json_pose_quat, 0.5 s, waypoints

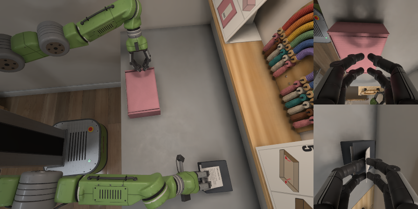R 865 -271 129, 75 -1 -66, 66 -1 75, 0, tips 18 -5 145, 18 7 145, -18 7 147, -18 -4 145. L 663 246 146, 6 -45 -89, 100 6 4, 6, tips 19 11 146, 18 -11 147, -18 -11 146, -18 11 146. Base. Camera 706 -198 799, 1 35 -94, 99 -10 -2
{"right": {"position": [0.865, -0.271, 0.129], "rotation": [0.293, 0.649, 0.640, 0.289], "gripper": 0.000, "thumb": [0.018, -0.005, 0.145], "index": [0.018, 0.007, 0.145], "middle": [-0.018, 0.007, 0.147], "ring": [-0.018, -0.004, 0.145]}, "left": {"position": [0.663, 0.246, 0.146], "rotation": [0.182, 0.670, 0.704, -0.148], "gripper": 0.006, "thumb": [0.019, 0.011, 0.146], "index": [0.018, -0.011, 0.147], "middle": [-0.018, -0.011, 0.146], "ring": [-0.018, 0.011, 0.146]}, "base": [0.000, 0.000, 0.000]}

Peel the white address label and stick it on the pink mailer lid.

{"right": {"position": [0.886, -0.271, 0.183], "rotation": [0.292, 0.649, 0.641, 0.289], "thumb": [0.018, 0.002, 0.141], "index": [0.018, -0.007, 0.139], "middle": [-0.018, -0.011, 0.138], "ring": [-0.018, 0.011, 0.138]}, "left": {"index": [0.018, -0.011, 0.146]}, "base": [0.000, 0.000, -0.001]}
